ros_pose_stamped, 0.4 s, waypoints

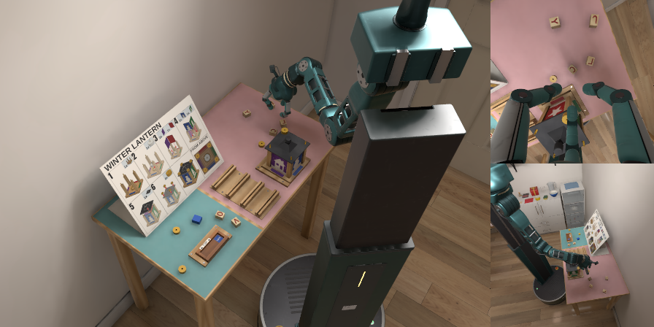R 497 158 176, 15 5 -99, -18 -98 -8, 40, tips 0 -28 153, 24 14 152, -25 14 152. Base. Camera -797 431 1469, 62 -7 -78, -10 -99 1
pose: {position: {x: 0.4973, y: 0.1578, z: 0.1755}, orientation: {x: -0.992, y: 0.095, z: -0.075, w: 0.034}}
gripper: {position: 0.0399}
thumb: {thumb_x: 0.0000, thumb_y: -0.0281, thumb_z: 0.1527}
index: {index_x: 0.0244, index_y: 0.0141, index_z: 0.1523}
middle: {middle_x: -0.0247, middle_y: 0.0143, middle_z: 0.1522}
base: {forward: 0.0000, left: 0.0000, turn_left: 0.000}

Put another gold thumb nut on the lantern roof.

pose: {position: {x: 0.4965, y: 0.1699, z: 0.1655}, orientation: {x: -0.938, y: -0.313, z: -0.145, w: 0.009}}
gripper: {position: 0.0400}
thumb: {thumb_x: 0.0000, thumb_y: -0.0286, thumb_z: 0.1517}
index: {index_x: 0.0244, index_y: 0.0142, index_z: 0.1523}
middle: {middle_x: -0.0249, middle_y: 0.0142, middle_z: 0.1522}
base: {forward: -0.0007, left: 0.0000, turn_left: 0.000}
